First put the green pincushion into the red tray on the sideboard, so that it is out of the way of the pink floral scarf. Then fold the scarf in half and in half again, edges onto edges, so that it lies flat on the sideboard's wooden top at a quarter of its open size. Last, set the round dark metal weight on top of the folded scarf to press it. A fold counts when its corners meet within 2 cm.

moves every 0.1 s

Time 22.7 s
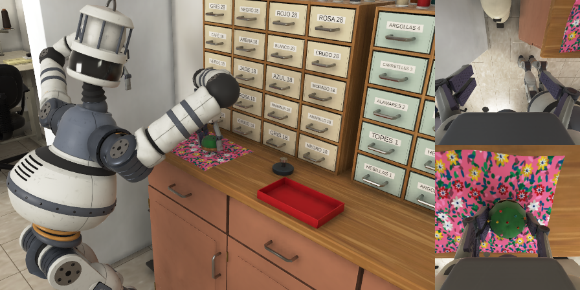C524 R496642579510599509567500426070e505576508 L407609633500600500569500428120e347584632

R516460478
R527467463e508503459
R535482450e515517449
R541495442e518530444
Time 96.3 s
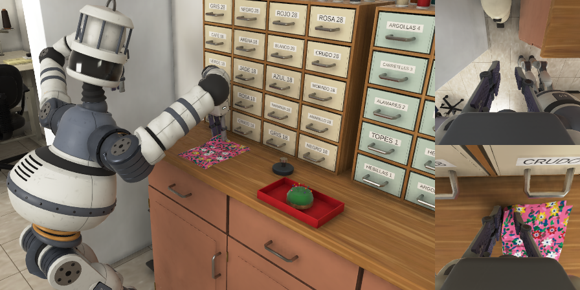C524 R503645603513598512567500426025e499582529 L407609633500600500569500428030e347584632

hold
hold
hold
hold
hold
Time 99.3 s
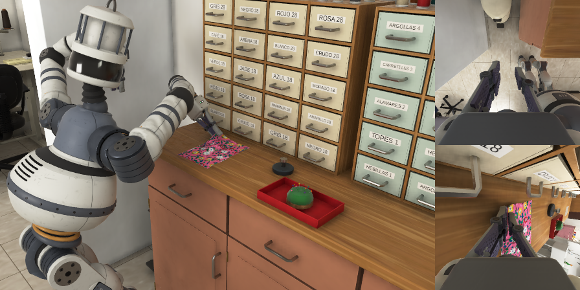C524 R500645606564570468548431446002e472600558 L407609633500600500569500428030e347584632

hold
hold
hold
hold
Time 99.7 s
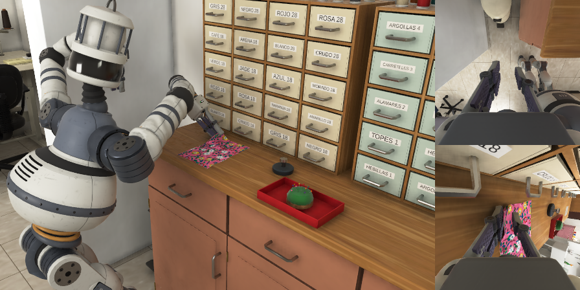C524 R500644606564570468548431446018e472599558 L407609633500600500569500428030e347584632

hold
hold
R499500500
R496500504503499502500
R492499508506498503500
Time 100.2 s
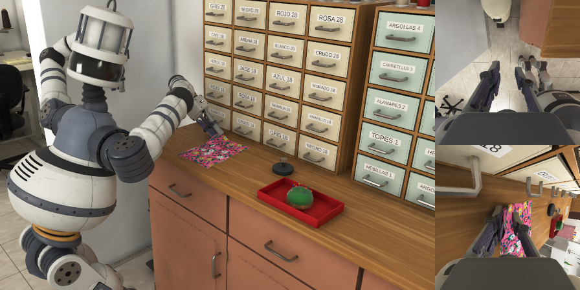C524 R500644606564570468549432446018e472599558 L407609633500600500569500428030e348584632

R488497510510497505500
R487495509511496507500
R490492502512494511500
R493489494512491516500
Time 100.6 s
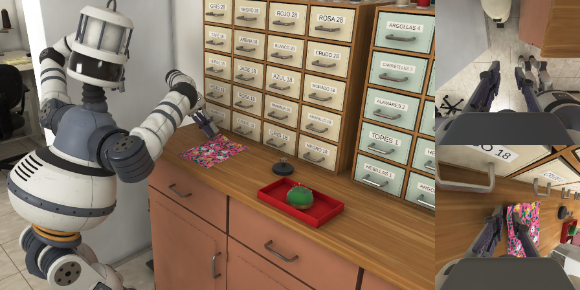C524 R495643609558579482558444441019e477594554 L407609633500600500569500428030e348584632

R494485486514487521500
R495483482514484524507
R496485480509479522500
R499490480502474517517
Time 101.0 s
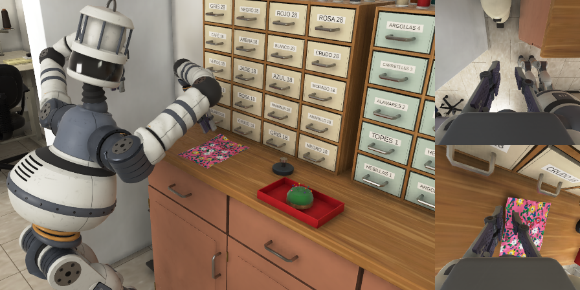C524 R493637603535593506581473448018e495586536 L407609633500600500569500428030e347584632

R501495480497469511500
R503498479494467508526e522507473
R504500478492466506500e518509479
R504501478492466505512e516510480
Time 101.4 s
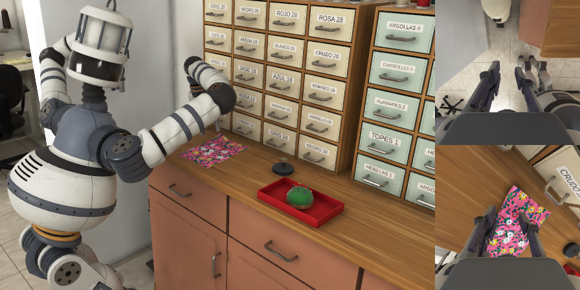C524 R494635595520597512598482488045e505588525 L407609633500600500569500428030e347584632

R504502478492465505500e513508482
R504502478492465505510e512510484
R504502479492466505500
R504501479492466505508
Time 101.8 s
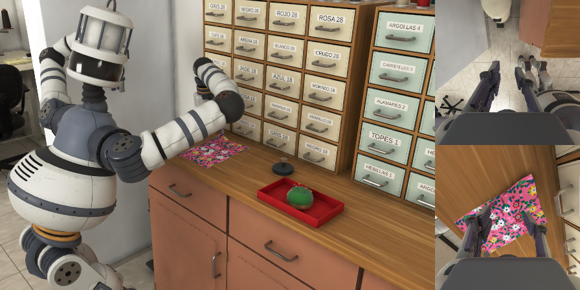C524 R496636587509599508593489535065e510591519 L407609633500600500569500428030e347584632

R503501480492468505500
R503501481493470504500
R502501486495477503503
R502500491496485502500
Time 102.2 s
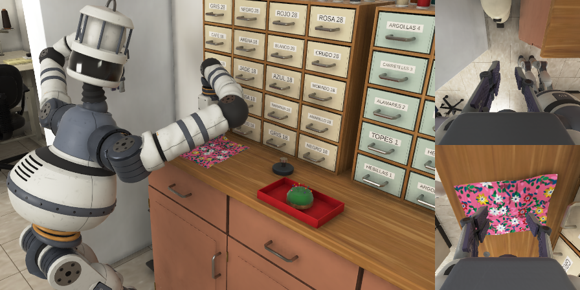C524 R497636580501600502572498569075e512593515 L407609633500600500569500428030e347584632

R501500496498493501500
hold
hold
hold
R500505500
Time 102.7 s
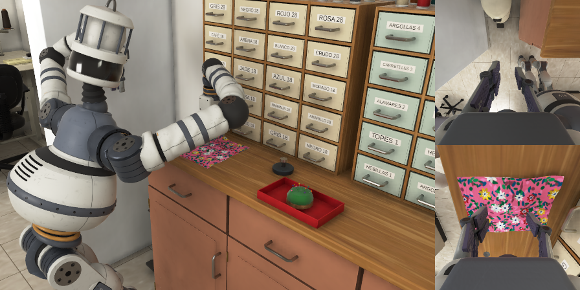C524 R497636579500600500568500573075e512593514 L407609633500600500569500428030e347584632

R501511500499500501504
R502518499
R502521500500500501505
R501521500
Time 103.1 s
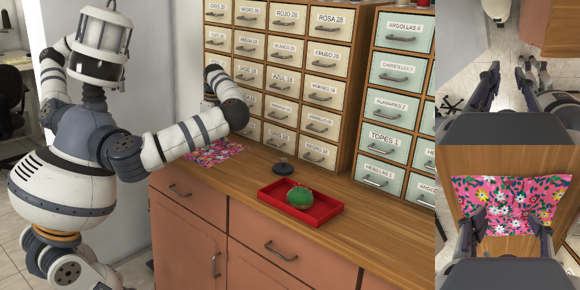C524 R498642579499600499568501573080e513595514 L407609633500600500569500428030e347584632

R501516500
R501509500
hold
hold
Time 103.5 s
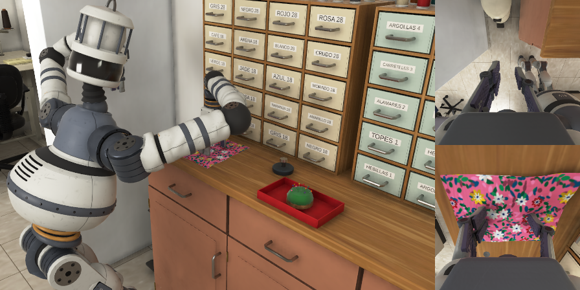C524 R498647579499600500568501573080e513597514 L407609633500600500569500428030e347584632

hold
R500500500
R500503500
R500506500
R500508500
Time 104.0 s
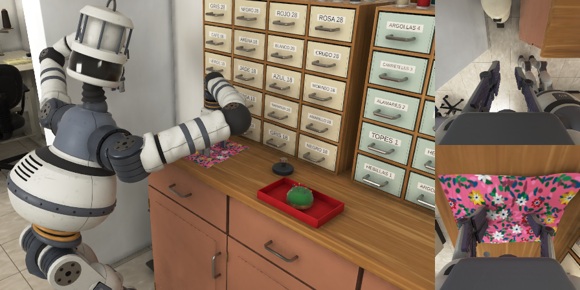C524 R498648579499600500568500573081e514598514 L407609633500600500569500428030e347584632

R500508499499500500500
R500509499
hold
hold
R500508499499500501490
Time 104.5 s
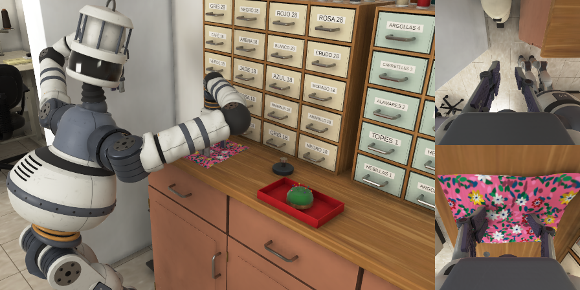C524 R498648579500600500568500573082e514597514 L406609633500600500569500428030e347584632

R500507499
R500506499499500501490
hold
hold
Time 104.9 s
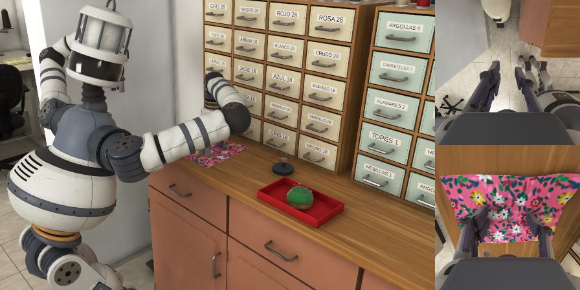C524 R498647579499600500568500573073e514597514 L406609633500600500569500428030e347584632

R500508500499500500490
R500508500499500500490
hold
R501509500499500501493
